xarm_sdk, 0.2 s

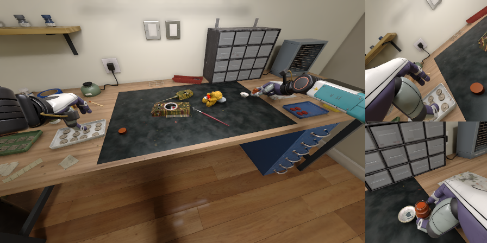R 701 -537 33, 49 54 -69, 75 -67 0, 7, tips 15 30 123, 15 71 123, 7 33 70, -8 29 64, -17 31 57. L 551 235 102, 34 2 -94, -94 -5 -34, 50, tips 15 -15 122, 24 -80 123, 6 -80 123, -8 -31 78, -19 -32 70. Camera 186 -17 356, 74 -15 -66, -20 -98 0
right.set_servo_cartesian([701.1, -537.5, 33.5, 179.7, -46.5, 48.4])
right.set_gripper_position(63)
right.move_thumb(14.7, 30.2, 122.5)
right.move_index(15.2, 71.4, 122.9)
right.move_middle(7.1, 32.6, 69.8)
right.move_ring(-7.6, 29.0, 64.1)
right.move_little(-17.0, 30.6, 57.1)
left.set_servo_cartesian([551.2, 234.9, 101.8, -159.9, -0.1, -86.8])
left.set_gripper_position(459)
left.move_thumb(14.6, -14.8, 122.1)
left.move_index(23.6, -80.0, 122.9)
left.move_middle(6.3, -80.1, 122.8)
left.move_ring(-8.4, -31.1, 78.0)
left.move_little(-18.6, -32.4, 70.3)

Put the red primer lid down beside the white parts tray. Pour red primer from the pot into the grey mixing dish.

right.set_servo_cartesian([701.1, -537.3, 33.6, 179.7, -46.5, 48.3])
right.set_gripper_position(0)
right.move_thumb(15.7, 42.2, 118.6)
right.move_index(16.6, 59.5, 121.0)
right.move_middle(7.0, 32.7, 70.0)
right.move_ring(-8.7, 28.9, 63.5)
right.move_little(-16.0, 31.0, 58.3)
left.set_gripper_position(458)
left.move_thumb(14.5, -15.1, 122.1)
left.move_index(23.6, -80.3, 123.0)
left.move_middle(6.3, -80.0, 122.8)
left.move_ring(-8.9, -31.1, 77.7)
left.move_little(-18.0, -32.3, 70.9)
